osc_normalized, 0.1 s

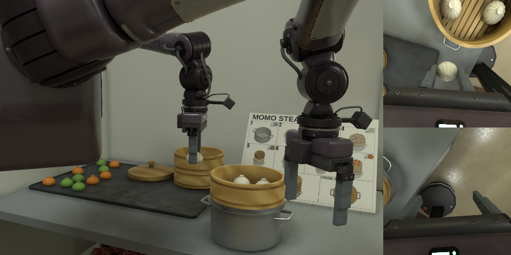R 473 -176 183, 0 0 -100, 0 -100 0, 110. L 409 197 187, 0 0 -100, -54 -84 0, 41. Base. Camera 61 -628 400, 37 92 -15, 93 -38 1

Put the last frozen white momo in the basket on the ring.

[-0.001, -0.002, 0.000, 0.000, 0.000, 0.000, -1.00, 0.070, -0.120, 0.034, 0.001, 0.000, -0.006, 0.42, 0.000, 0.000, 0.000]
